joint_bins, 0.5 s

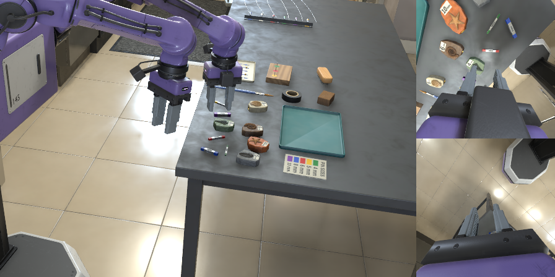R joints 147 -4 25 76 137 95 121, 532 -94 999, -7 -11 -99, -85 53 0, 35. L joints 136 -13 -3 65 36 -84 -33, 612 160 939, 0 0 -100, -87 -50 0, 40. Torso joints 634. Camera 847 -1164 1641, -16 84 -52, 97 24 8

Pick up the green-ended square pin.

132 128 143 141 110 123 79 70 68 123 140 41 120 96 103 109 128
